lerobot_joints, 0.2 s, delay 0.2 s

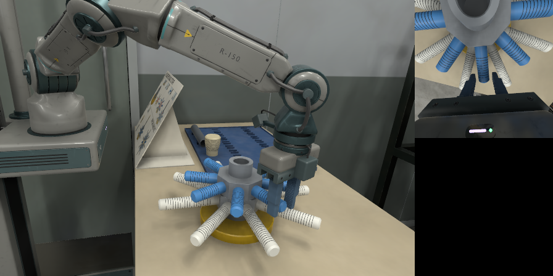R joints 66 65 46 64 -43 68 -133, 533 -448 102, -1 3 -100, 93 37 1, 37. Torso joints 608. Base. Camera 272 -851 391, 25 91 -33, 97 -25 4
{"j1.pos": 65.5, "j2.pos": 65.0, "j3.pos": 46.0, "j4.pos": 64.4, "j5.pos": -43.0, "j6.pos": 68.4, "j7.pos": -133.4, "grip.pos": 34, "t1.pos": 608.3, "forward.pos": 0.0, "left.pos": 0.0, "turn_left.pos": 0.0}

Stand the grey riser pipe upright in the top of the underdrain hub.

{"j1.pos": 65.4, "j2.pos": 62.7, "j3.pos": 46.7, "j4.pos": 63.8, "j5.pos": -41.5, "j6.pos": 71.2, "j7.pos": -133.6, "grip.pos": 34, "t1.pos": 608.4, "forward.pos": 0.0, "left.pos": 0.0, "turn_left.pos": 0.0}
